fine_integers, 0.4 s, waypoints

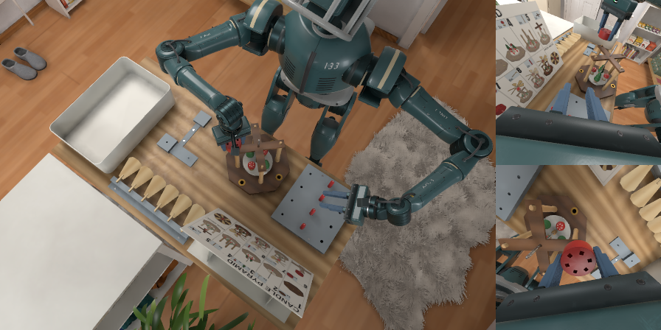R 421 -119 1053, 0 0 -100, 78 -63 0, 55. L 454 228 1069, 14 -87 -47, -99 -17 1, 29. Base. Camera 801 152 2078, -31 -17 -94, -48 88 -1
42122,-11912,105333,28307,13569,-42,5499,45385,22806,106934,17158,-14443,10179,2890,0,0,0

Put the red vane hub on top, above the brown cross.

37188,-5283,110078,28359,13458,-40,4510,45393,22784,106919,17159,-14440,10182,2890,-12,-6,0
